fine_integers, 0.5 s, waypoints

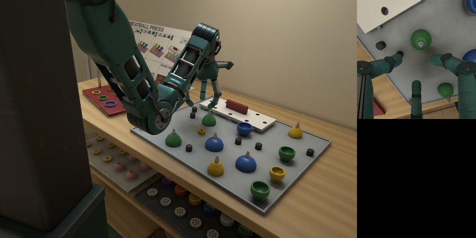R 504 -116 96, 5 2 -100, -99 -15 -5, 56, tips 0 -36 152, 31 18 153, -31 18 153. Base. Camera -317 -308 468, 84 28 -47, 33 -94 3
50378,-11643,9575,-23498,20107,-405,5590,0,-3633,15236,3131,1807,15269,-3141,1814,15258,0,0,0

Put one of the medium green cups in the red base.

43328,-29696,9169,-20430,23650,-186,5552,0,-3641,15234,3102,1739,15263,-3164,1796,15252,-11,0,-1
